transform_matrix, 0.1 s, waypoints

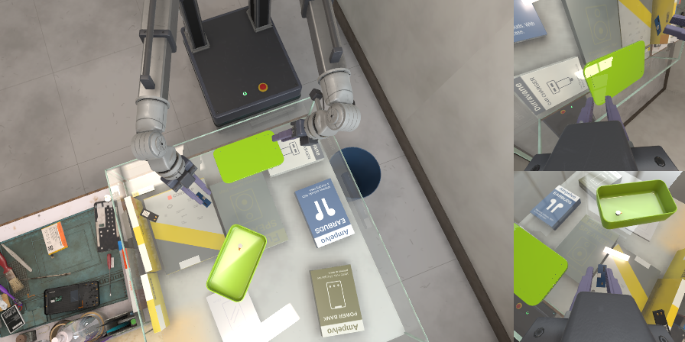R 779 -359 40, 43 25 -87, 50 -87 0, 23. L 703 -100 48, -28 -48 -83, -15 -83 53, 22. Camera 998 -280 1013, -23 8 -97, 36 93 0
right matrix: 0.752 0.497 0.433 0.779 0.432 -0.868 0.247 -0.359 0.498 0.001 -0.867 0.040; gripper: 0.023
left matrix: 0.949 -0.152 -0.275 0.703 -0.272 -0.835 -0.479 -0.100 -0.157 0.530 -0.834 0.048; gripper: 0.022

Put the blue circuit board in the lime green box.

right matrix: 0.764 0.500 0.409 0.782 0.442 -0.866 0.234 -0.359 0.471 0.002 -0.882 0.036
left matrix: 0.951 -0.142 -0.276 0.703 -0.264 -0.837 -0.479 -0.101 -0.164 0.528 -0.833 0.048
